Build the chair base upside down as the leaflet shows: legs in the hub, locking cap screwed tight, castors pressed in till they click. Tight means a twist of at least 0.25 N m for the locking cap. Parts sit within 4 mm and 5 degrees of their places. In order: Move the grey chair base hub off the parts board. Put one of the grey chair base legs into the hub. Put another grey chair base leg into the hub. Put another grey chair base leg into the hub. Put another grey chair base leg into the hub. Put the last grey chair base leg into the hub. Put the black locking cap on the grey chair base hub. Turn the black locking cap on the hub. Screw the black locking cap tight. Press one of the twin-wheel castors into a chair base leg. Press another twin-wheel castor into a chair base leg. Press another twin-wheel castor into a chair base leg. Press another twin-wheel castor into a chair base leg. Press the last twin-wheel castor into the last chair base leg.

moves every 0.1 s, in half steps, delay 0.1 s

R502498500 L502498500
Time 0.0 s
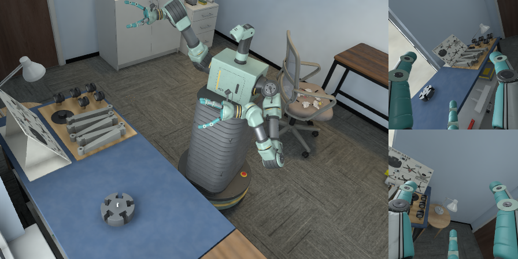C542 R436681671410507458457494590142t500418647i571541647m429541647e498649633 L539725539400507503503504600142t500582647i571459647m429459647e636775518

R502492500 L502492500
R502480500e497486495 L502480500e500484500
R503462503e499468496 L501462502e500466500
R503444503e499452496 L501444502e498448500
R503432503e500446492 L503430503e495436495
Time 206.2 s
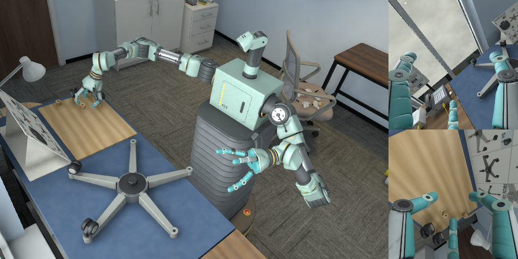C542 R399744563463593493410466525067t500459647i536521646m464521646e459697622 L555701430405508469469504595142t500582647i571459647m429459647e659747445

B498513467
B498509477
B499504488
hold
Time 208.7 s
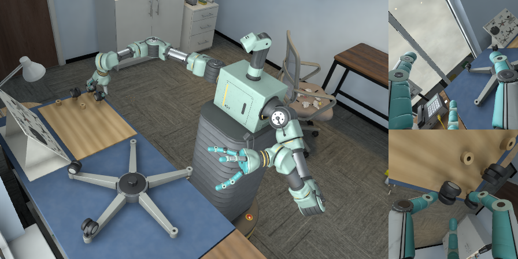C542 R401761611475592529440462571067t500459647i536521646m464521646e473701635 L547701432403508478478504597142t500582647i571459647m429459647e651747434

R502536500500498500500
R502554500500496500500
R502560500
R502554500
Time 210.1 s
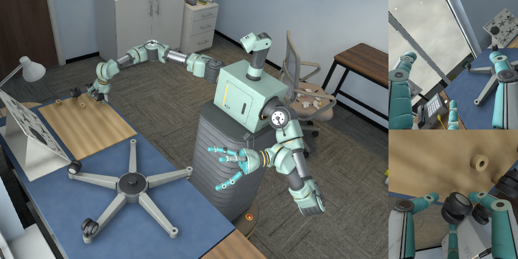C542 R401775611475592529439462569062t500461647i534520646m466519647e473705634 L547701432403508478478504597142t500582647i571459647m429459647e651747434

Rt500505500i496498500m504498500
Rt500505500i496498500m504498500
Rt500505500i496498500m504498500
Rt500505500i501500500m499500500
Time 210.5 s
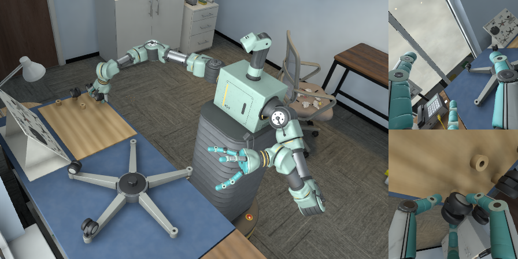C542 R401775611475592529439462569052t500468647i530518646m470517647e473705634 L547701432403508478478504597142t500582647i571459647m429459647e651747434

Rt500505500i501500500m499500500
Rt500505500
Rt500505500
Rt500505500
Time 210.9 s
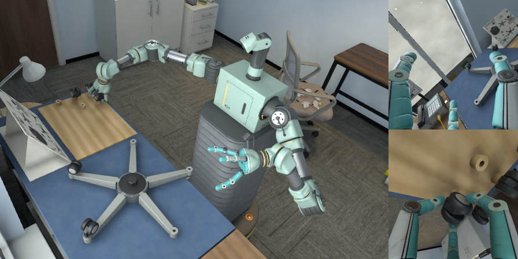C542 R401775611475592529439462570049t500474647i531518647m469517647e473705634 L547701432403508478478504597142t500582647i571459647m429459647e651747434

Rt500502500
Rt500509496i487492496m514492495
Rt500518491i474485489m527485488
Rt500525485i466481481m535481480
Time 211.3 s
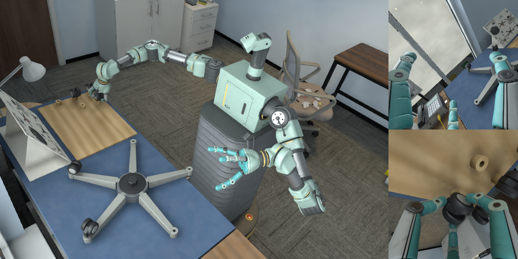C542 R401775611475592529439462569044t500478646i530517646m470517646e473705634 L547701432403508478478504597142t500582647i571459647m429459647e651747434

Rm533482482
Rt500523487
Rt500522488
hold
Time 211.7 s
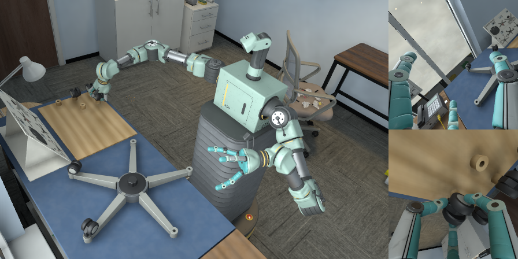C542 R401775611475592529439462569039t500481644i528515646m472515646e473705634 L547701432403508478478504597142t500582647i571459647m429459647e651747434

hold
hold
hold
R504494499
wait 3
R502472499
R505450497500498500500
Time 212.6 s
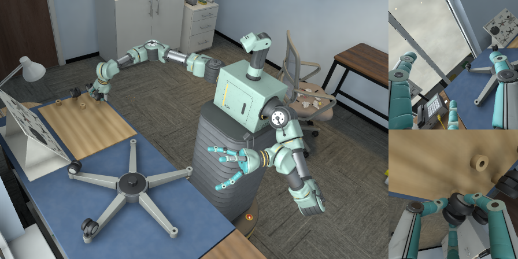C542 R401775611475592529439462569039t500481644i528515646m472515646e473705634 L547701432403508478478504597142t500582647i571459647m429459647e651747434

R515428489501488496500
R528424478504476491500
R547438460506458483500
R562460447509444478500
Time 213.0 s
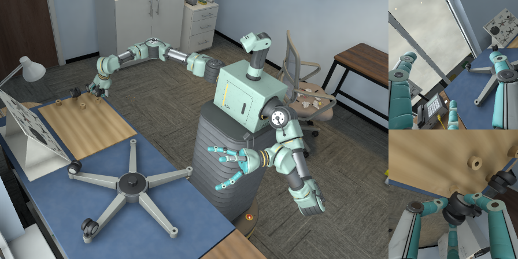C542 R403765609475593528433463565039t500481644i528515646m472515646e474703636 L547701432403508478478504597142t500582647i571459647m429459647e651747434

R571478437510436474500t500521489i467484482e500486500 Le498502500
R575488434511430472500
R576492432511430472500
R578494432509428471500
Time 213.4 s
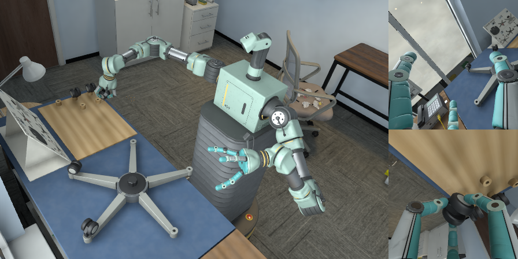C542 R414762600479595525411471536039t500481644i528515646m472515646e474701637 L547701432403508478478504597142t500582647i571459647m429459647e651747434

R578494432509428471500
R578494432509428471500
R578492432511428472500
R576492430511428472500
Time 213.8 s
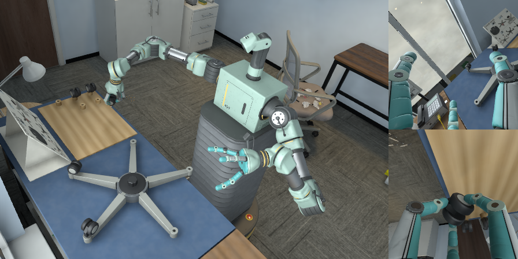C542 R426762589484596523401484498039t500481644i528515646m472515646e473700635 L547701432403508478478504597142t500582647i571459647m429459647e651747434

R576494430511428472500
R576494430509428471500
R578494432509428471500
R578494432506428473500
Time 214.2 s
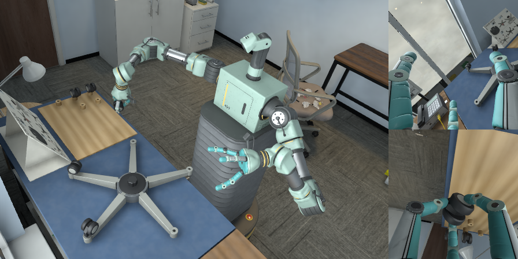C542 R437761578489597523409500460039t500481644i528515646m472515646e471700630 L547701432403508478478504597142t500582647i571459647m429459647e651747434

R578494432504428474500
R578494432500428473500i467483481m533484481
R578494432498426473500
R578494432496426474500
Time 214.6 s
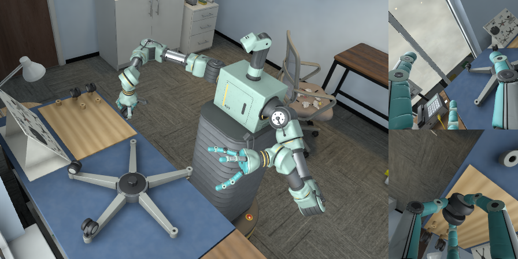C542 R449761567495597522432512428039t500481644i528515646m472515646e468699624 L547701432403508478478504597142t500582647i571459647m429459647e651747434

R578494432496426474500
R576494432496426474500
R576494432496426474500
R576494432496426474500
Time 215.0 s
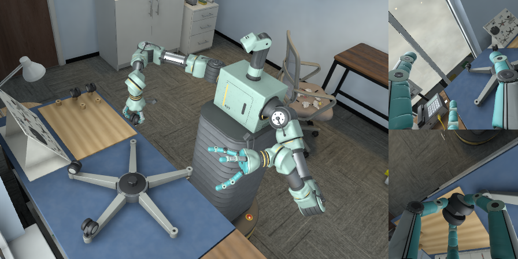C542 R461760557500598519467518407039t500481644i528515646m472515646e465700617 L547701432403508478478504597142t500582647i571459647m429459647e651747434

R578494432496426474500
R578496432496428474500t500520490
R578496432496428474500
R576494432495426476500
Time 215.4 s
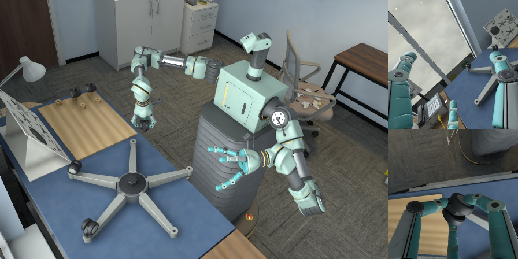C542 R473760546506598518508518402039t500481645i528515646m472515646e463701606 L547701431403508478478504597142t500582647i571459647m429459647e651747434

R576494432493426476500
R575494434491426477500
R577494434489426477500
R577494434487426478500
